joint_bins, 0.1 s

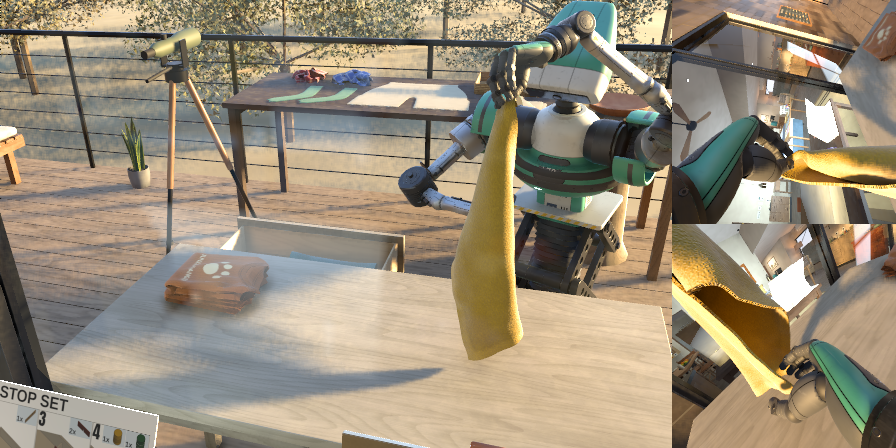R joints 60 29 -76 112 -12 -65 152, 561 70 945, 55 76 -34, 81 -58 1, 44, tips 15 17 124, 21 76 125, 4 76 125, -13 77 122, -28 79 110. L joints 130 26 -72 70 75 -69 -14, 632 80 1383, 68 19 -71, -55 78 -31, 0, tips 15 -40 125, 21 -55 127, 3 -55 127, -12 -47 122, -27 -49 109. Torso joints 222. Base. Camera 1762 600 1733, -68 -58 -45, -63 77 -4

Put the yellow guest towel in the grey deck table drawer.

128 124 128 124 127 128 128 118 128 128 128 128 128 128 128 128 128 128 128 128 128 128 128 128 128 128 128 128 128 128 0 128 128 128 128 128 128 128 128 128 128 128 128 128 128 128 128 128 128 128
